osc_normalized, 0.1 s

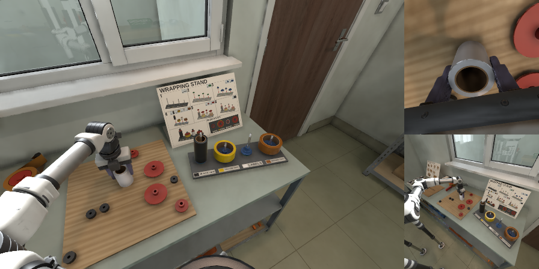R 601 412 63, 1 -1 -100, 50 -87 1, 57. Base. Camera 252 17 659, 72 15 -67, 20 -98 0

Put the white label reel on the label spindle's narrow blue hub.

[0.000, 0.000, 0.000, 0.000, 0.000, 0.000, 0.07, 0.000, 0.000, 0.000]
